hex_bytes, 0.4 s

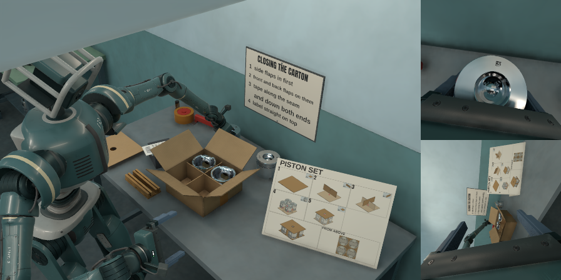R -112 880 830, 63 20 75, 15 92 -37, 110. L 84 1180 1768, 47 82 33, 58 0 -82, 105. Base. Camera 1228, -1 56 83, 100 2 0

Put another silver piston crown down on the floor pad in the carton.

8008008008008008000009A68F36037DE7B889A254800800800
